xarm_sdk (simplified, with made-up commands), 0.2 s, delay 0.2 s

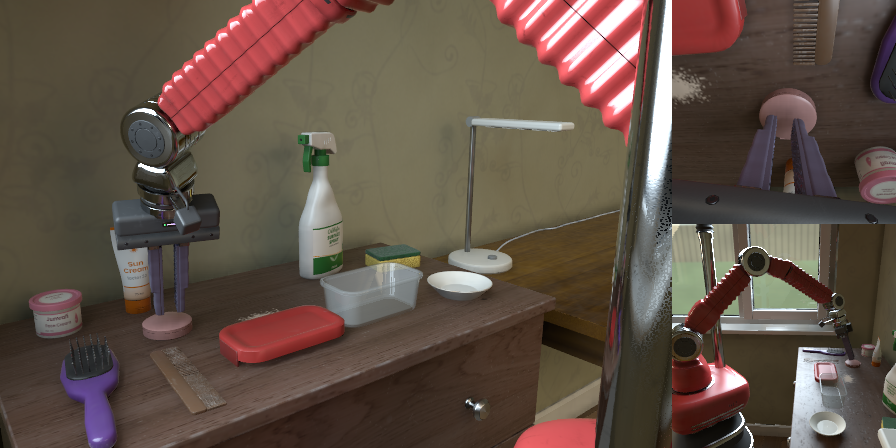R 324 651 47, 31 19 -93, -52 85 0, 17. Camera -411 302 349, 96 14 -23, 14 -99 -1
arm.set_servo_cartesian([323.5, 651.3, 47.3, -179.8, 21.0, -148.3])
arm.set_gripper_position(115)

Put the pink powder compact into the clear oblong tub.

arm.set_servo_cartesian([323.7, 656.4, 49.5, -179.6, 21.3, -164.7])
arm.set_gripper_position(500)
